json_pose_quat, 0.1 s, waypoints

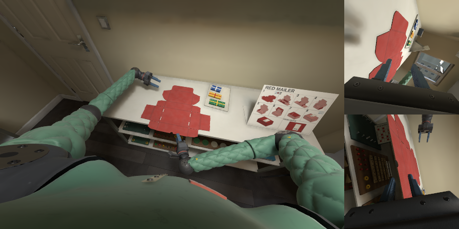R 465 52 19, 88 39 -28, 30 0 95, 34. L 875 303 109, -5 -94 -34, 7 -34 94, 52. Base. Head 12 54. Camera 134 18 760, 56 12 -82, 21 -98 0
{"right": {"position": [0.465, 0.052, 0.019], "rotation": [0.298, 0.476, 0.642, 0.522], "gripper": 0.034}, "left": {"position": [0.875, 0.303, 0.109], "rotation": [0.573, 0.819, 0.013, -0.041], "gripper": 0.052}, "base": [0.000, 0.000, 0.000], "head": [0.216, 0.945]}

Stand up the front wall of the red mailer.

{"right": {"position": [0.491, 0.058, 0.006], "rotation": [0.318, 0.449, 0.631, 0.548], "gripper": 0.030}, "left": {"position": [0.877, 0.292, 0.099], "rotation": [0.610, 0.791, 0.013, -0.045], "gripper": 0.049}, "base": [0.000, 0.000, 0.001], "head": [0.227, 0.928]}
